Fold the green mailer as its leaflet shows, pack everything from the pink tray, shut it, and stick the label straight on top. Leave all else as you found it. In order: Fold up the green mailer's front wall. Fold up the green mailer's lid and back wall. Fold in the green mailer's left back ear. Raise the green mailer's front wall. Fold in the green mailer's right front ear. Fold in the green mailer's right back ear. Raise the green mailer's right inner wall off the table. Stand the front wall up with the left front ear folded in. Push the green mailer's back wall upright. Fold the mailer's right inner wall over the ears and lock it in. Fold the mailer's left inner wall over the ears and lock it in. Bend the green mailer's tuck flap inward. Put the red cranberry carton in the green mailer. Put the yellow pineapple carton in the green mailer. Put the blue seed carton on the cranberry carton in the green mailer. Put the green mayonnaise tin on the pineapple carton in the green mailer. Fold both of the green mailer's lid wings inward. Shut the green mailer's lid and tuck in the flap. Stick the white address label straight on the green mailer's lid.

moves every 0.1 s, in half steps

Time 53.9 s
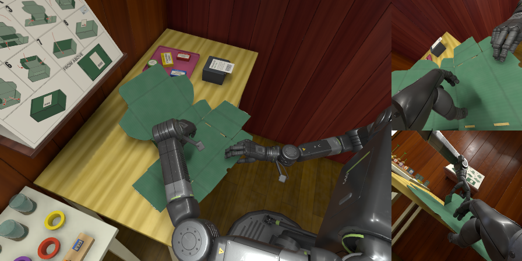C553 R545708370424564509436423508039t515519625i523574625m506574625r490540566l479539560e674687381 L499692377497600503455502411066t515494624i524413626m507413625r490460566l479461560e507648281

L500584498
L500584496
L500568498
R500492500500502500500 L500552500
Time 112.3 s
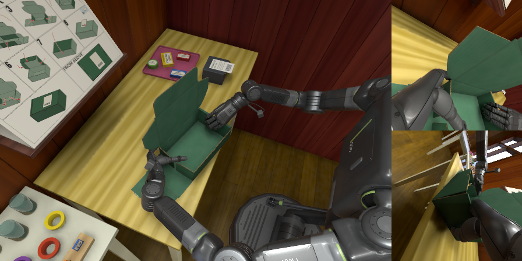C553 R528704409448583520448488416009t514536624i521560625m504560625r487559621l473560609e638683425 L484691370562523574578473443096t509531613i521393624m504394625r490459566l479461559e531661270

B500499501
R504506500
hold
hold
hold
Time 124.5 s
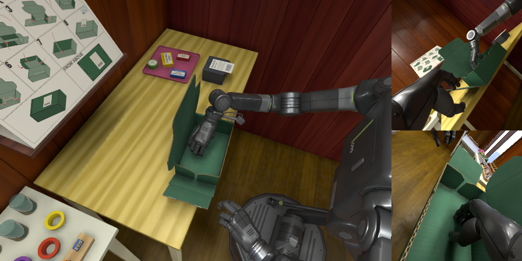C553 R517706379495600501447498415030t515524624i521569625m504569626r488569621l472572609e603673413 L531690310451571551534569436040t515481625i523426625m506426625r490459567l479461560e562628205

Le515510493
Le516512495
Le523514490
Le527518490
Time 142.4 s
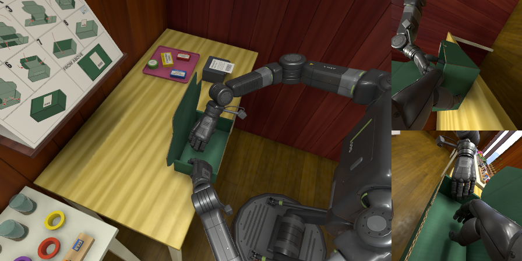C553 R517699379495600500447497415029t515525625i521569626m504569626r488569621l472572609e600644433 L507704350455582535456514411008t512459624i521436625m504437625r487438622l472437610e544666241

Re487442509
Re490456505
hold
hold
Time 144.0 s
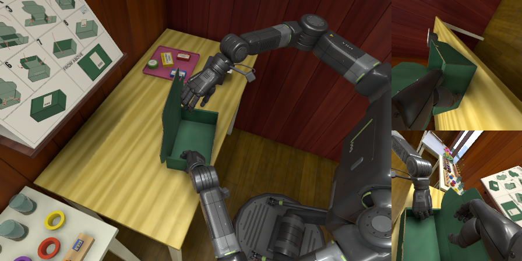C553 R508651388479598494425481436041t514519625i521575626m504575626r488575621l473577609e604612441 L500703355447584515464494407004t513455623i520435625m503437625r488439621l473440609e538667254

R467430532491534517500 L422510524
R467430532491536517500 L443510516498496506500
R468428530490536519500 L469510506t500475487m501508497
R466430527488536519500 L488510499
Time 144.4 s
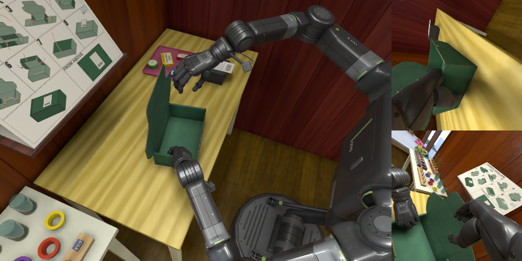C553 R500634395464593495415465461041t514519625i521575626m504575626r488575621l473577609e607605442 L488703359447584514467494406004t513455623i520435625m504437625r488439621l472440609e535665261

R458442521489534517500e493468487 L494510496496498504500
R447454512491536517500
R436466501491536517500
R428476492491536517500 Lt499475487
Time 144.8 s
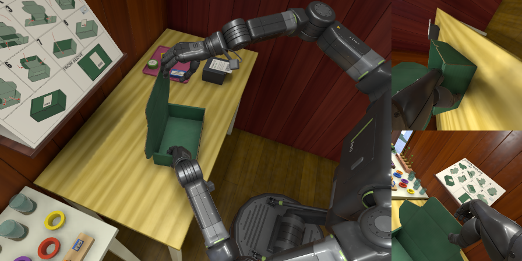C553 R487625397452588499413453486041t514519625i521575626m504575626r488575621l473577609e603600438 L487703359447584513467494406004t513455623i520435625m504437625r488439621l472440609e535665262

R423482488488536519500
R427488486491532517500
R453494490493522511500
hold
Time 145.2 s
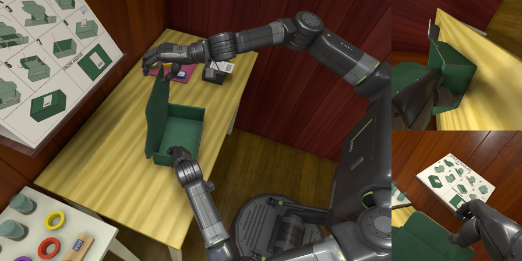C553 R475623395445583503417445504041t514519625i521575626m504575626r488575621l473577609e592603428 L487703359447584513467494406004t513455623i520435625m504437625r488439621l472440609e535665262

Lt498475487i500518494
L500510494
hold
hold
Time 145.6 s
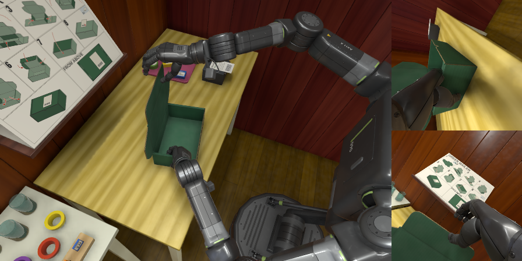C553 R475623395444583503417444506041t514519625i521575626m504575626r488575621l473577609e592604428 L487703359447584513467494406004t512455623i520435625m504437625r488439621l472440609e535665262

R500520506500498500500t501507500i500494500m500494500r500496500l500495500 L500512494
R499540512500496500500 L500516494t497475487
R499552516500494500500t500507500i500494500m500494500r500496500l500495500 L500518494
R501546514500494500500t500505500i500494500m500494500r500496500l500495500e505522510 L500520494
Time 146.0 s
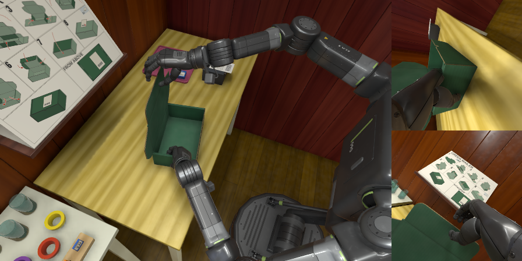C553 R474630397444583502417444503028t515526625i521569626m504569626r488571621l473572609e593608430 L487704359447584513467494406004t512455623i520435625m504437625r488439621l472440609e535665262

R501530510t500505500i500494500m500494500r500496500l500495500
Rt500505500i500494500m500494500r500496500l500495500
Rt500505500i500494500m500494500r500496500l500495500 Lt507473486i500516495m501507497
Rt500505500i500494500m500494500r500496500l500495500
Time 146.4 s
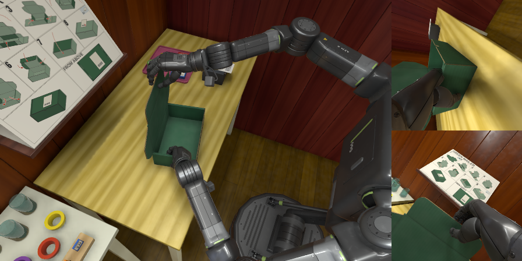C553 R474634398444583501417444502013t515532625i521561626m504560626r488566621l473565609e593609430 L487703359447584513468495406004t513455623i521435625m504437625r488439621l472440609e535665262

Rt500505500i500494500m500494500r500496500l500495500
Rt500505500i500493500m500494500r500496500l500495500
R500500500t500505500i500493500m500494500r500496500l500495500
Rt500502499i500497499m500499499r500495500l500493500
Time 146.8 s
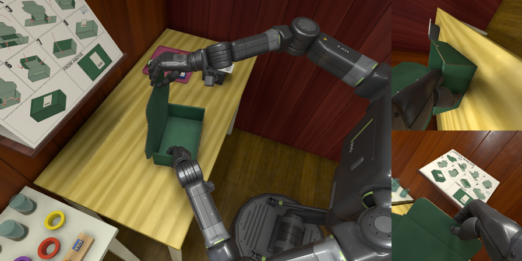C553 R474633398444583501417444502004t515536625i521557627m504553626r488561621l473558609e593609430 L487703359446583514467494406004t514455623i521435625m504437625r488439621l472440609e535665262

Rt501513495i499491496m500498498r500490500l500492500 Lt503473486
Rt502525490i499485493m501496497r500489500 L500522494
Rt504533484i499483491m501493496
R502502500502500502500t504531485m500495497l501498499 Lt505473486
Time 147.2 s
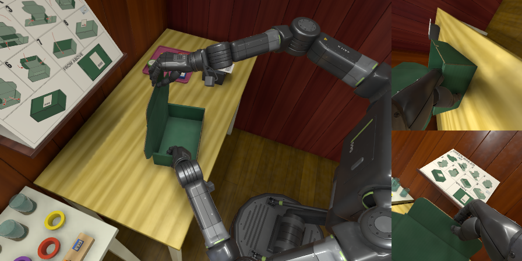C553 R475634398444583502417444502000t516539624i521552625m504552624r487551622l472553610e593609430 L487703359446583514467494406004t514455623i521435625m504437625r488439621l472440609e535665262

R510504499501500512500t503531485i499485493m500493497r501496498l501497499
R518508497500498524500t503529486r501495498
R522516498499498532500
R522524496499500536500
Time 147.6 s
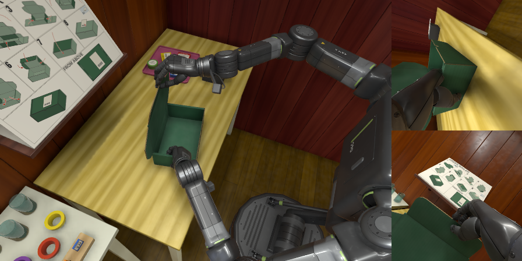C553 R477634398434575502425434501000t517538624i526553625m504551624r488550622l474553610e597618435 L487703359446583513467494406004t514455623i521435625m504437625r488440621l472440609e535665262

R525532494499500538500
R527540494499500538500t501530486i493484493
R531548494499500534500e536620497
R533556495497500532500
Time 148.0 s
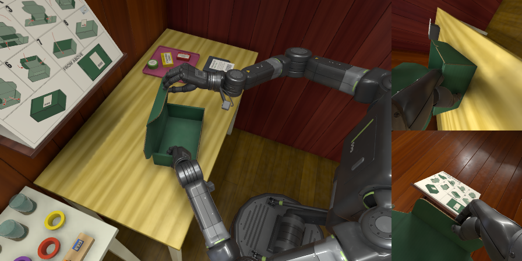C553 R483638396417555503445417500000t515540624i516553625m504552624r487551622l472552610e603640437 L487703359446583513468494406004t514455623i521435625m504437625r488440621l472440609e535665262

R530560498498500530500t504528487m501492496r501494497l501497499
R526562498498500528500
R520562500498500528500e540610455
R516564501498500528500e536598447
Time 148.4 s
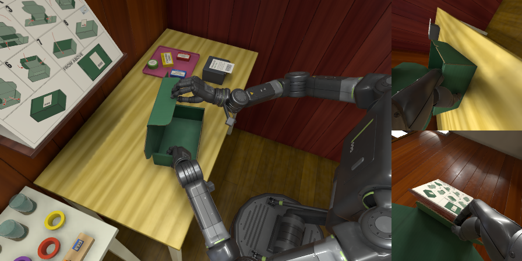C553 R489647395407536503464407500000t514539624i517551625m504551623r487550621l473550609e611663431 L487703359446583513468494406004t514455623i521435625m504437625r488440621l472440609e535665262

R508568505498500526500t505530485i503487494m500494498r501496498e524576450
R500568506498500524500e507542464
R485572507498500520500e488514477 L500522494
R475570506497498514500t503531485i498487494m501490495r501495498
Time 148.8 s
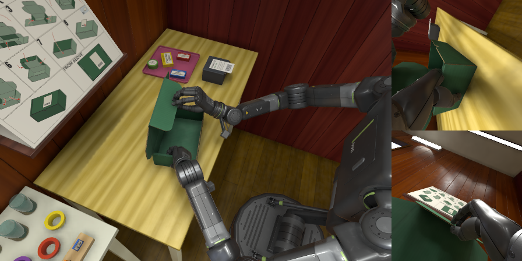C553 R489656396401513504487401499002t516536625i523552625m504555625r487553622l473550609e613672424 L487703359446583513468494406004t514455623i521435625m504437625r488440621l472440609e535665262

R475558506i497485493m501490496r501496498
R486544503496496494500
hold
Rr501495498
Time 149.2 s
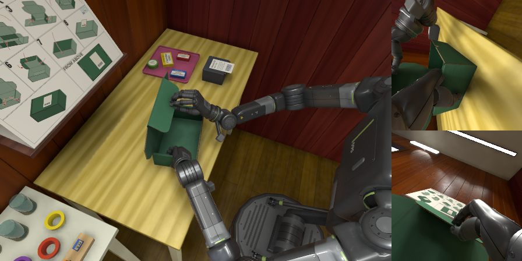C553 R488658396400508504492400498004t515536625i520553625m504557625r487555622l473550609e609671421 L487703359446583513468494406004t514455623i521435625m504437625r488440621l472440609e535665262

R494530504495496486500t503527489i500486495m500490497r500496498 Lt504478489i499513496m500506498
R502514502495496482500t501511497i500495498m500496499r500499499 Lt501491497i500505499m500502500r500501500
R512494501496498478500t500499500i500500499m501500500r500501500 Lt500501500i500499500m500499500r500499500
R516472501494498471500i499501500m500501500l500502500 Lt500501500m500499500l500498500
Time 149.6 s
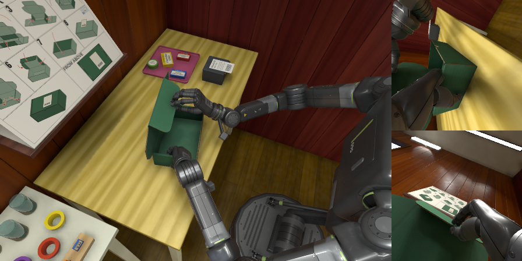C553 R489658396401514504486401499006t515534626i520554625m504557625r487555622l473550609e612672423 L487703359446583513468494406006t514456624i521434625m504437625r488439621l472440609e535666262

R514454501496498470500t500499500i500501500m500502500r500502500l500503500 Lt500501500i500498500m500498500r500498500l500497500
R508442501498498472500t500498500i500501500m500503500r500503500l500503500e506474531 Lt500502500i500498500m500497500r500497500l500497500
R502446500498498472500t500495500i500506500m500505500r500506500l499506500e488440549 Lt500506500i500495500m500495500r500494500l500495500
R494448500498500470500t500491499i500515500m500510500r500511500l499514501 L500518494t501519500i500490500m500490500r500490500l500490500
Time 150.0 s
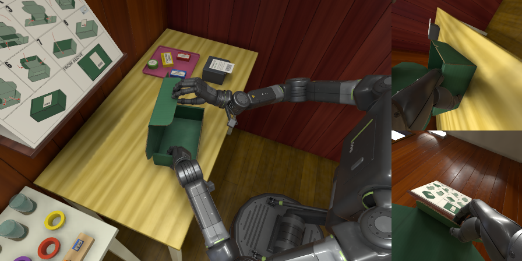C553 R491647396407536502464407501015t515531625i520560626m504562625r487560622l473555609e614668429 L487704359447584513468494406016t514461624i521430625m504432625r488434621l473434609e535665262

R490448501499500468500t500489499i500515499m500513500r500510500l499517501 L500512494t501523500i500486500m500486500r500489500l500488501
R504448500500500474500i501511499m500509500r500509500 L500494494t501518500i500490500r500489500l500490500
R530454496i501503500m500503500r500506500l500509500 L500466494i500497500m500495500r500495500l500493500
R554474506499500490500t500499500 L502442496i500502500m500501500
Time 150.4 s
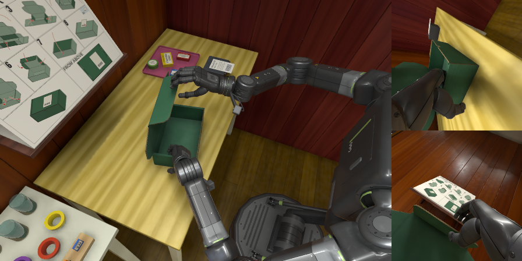C553 R493638395413549502451413501035t515522624i521573625m504572625r487572622l472572610e611651438 L487699359446583512468492406048t515482624i521419626m504420625r488423621l473421609e534664262

R561492535497502486500e549458546 L504426498i500504500m500503500
R561512565496506478500e560452551 L504426496500498500500i500504500
R554528580494506473500e566452547 L502430494504494496500
R549538586494506471500e567454541 L501442490511486493500
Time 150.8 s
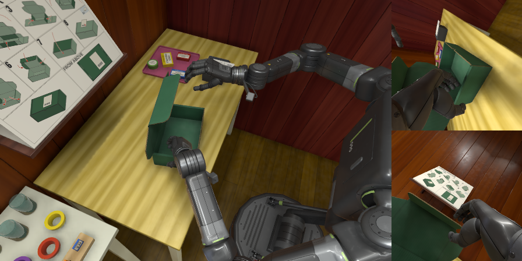C553 R505642409422562503438422506035t515522624i521572626m504572625r487573622l472574610e622642448 L487685358447584512470495405045t515483624i521423626m504423625r488423621l473420609e532659261

R547538588496506472500e565452535 L499458484517478487500
R547538588496508472500 L500474480521474484500
R547538588496508472500 L500480478524474482500
R547538586494506469500 L500482478524474482500
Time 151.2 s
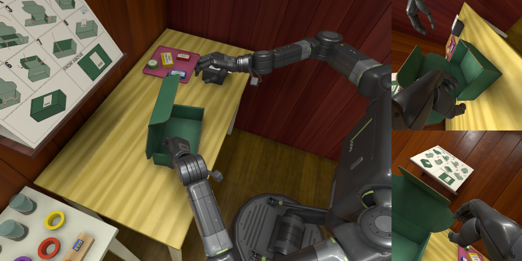C553 R515651427436577505424436511035t515522624i521572626m504572625r487573622l472574610e635633454 L487680354454587516488512401045t515483624i521423626m504423625r488423621l473420609e533660256

R547538588494506469500 L500484478522472482500
R547538588496508472500 L500484478521472484500
R547540588496508472500e539456509 L500484480521474484500
R547540588494506471500e532458507 L500484478523474484500
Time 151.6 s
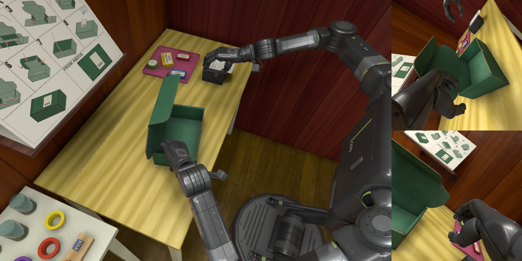C553 R526660446454588505413454517035t515522624i521572626m504572625r487573622l472574610e645625457 L487677350462590522510528404045t515483624i521423626m504423625r488423621l473420609e537663250

R547538588494506469500 L498484478524472482500
R547538586494508469500 L500484478524472482500
R547538586496508472500 L500484478522472482500
R547542588496506472500 L500484478521472484500
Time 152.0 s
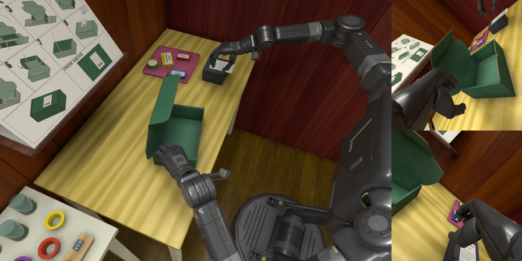C553 R536669464473596504407473523035t515522624i521572626m504572625r487573622l472574610e649619458 L487673346468590530533540414045t515483624i521423626m504423625r488423621l473420609e541666246

R545542586496506470500 L500484478521474484500
R545540586496506470500 L500486478521474484500
R545540586496506472500 L500486478521474484500
R537530567496506478500 L500484476524472482500
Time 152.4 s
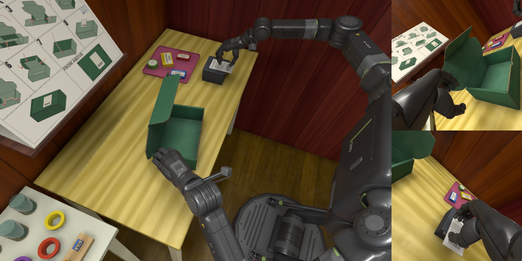C553 R546678483494600501404494528035t515522624i521572626m504572625r487573622l472574610e648620457 L487670342472588538553547430045t515483624i521423626m504423625r488423621l473420609e546670243

R519514534 L502484476524472482500
L502484476524472482500
L500486478521472484500
L500486478521472484500
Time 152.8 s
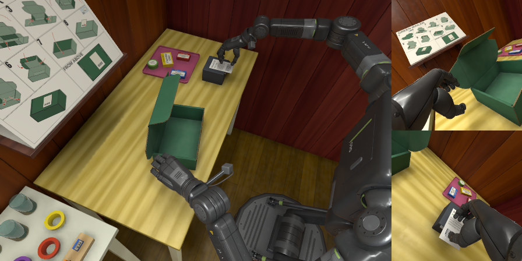C553 R547679485496600501404496529035t515522624i521572626m504572625r487573622l472574610e646621457 L487667338474584547572549451045t515483624i521423626m504423625r488423621l473420609e551675243

L500486478521474484500
L502484478524474482500
L502484478524472482500
L502486478522472482500
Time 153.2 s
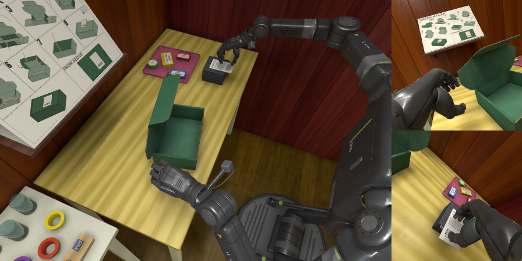C553 R547679485496600501404496529035t515522624i521572626m504572625r487573622l472574610e646621457 L487665335475580555584546471045t515483624i521423626m504423625r488423621l473420609e557681246

L500486476521472484500
L500486476521474484500
L502484478521474484500
L501488484517480485500
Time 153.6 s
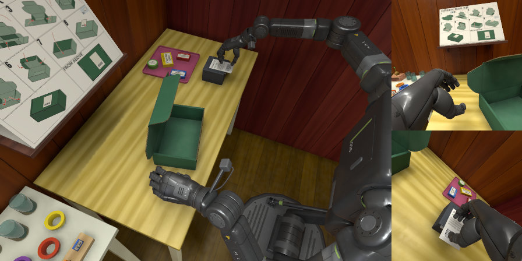C553 R547679485496600501404496529035t515522624i521572626m504572625r487573622l472574610e646621457 L487662331473574562592538495045t515483624i521423626m504423625r488423621l473420609e561686251

L501494490509488493500
hold
L502498498500500500500
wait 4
R502496498 L502498496
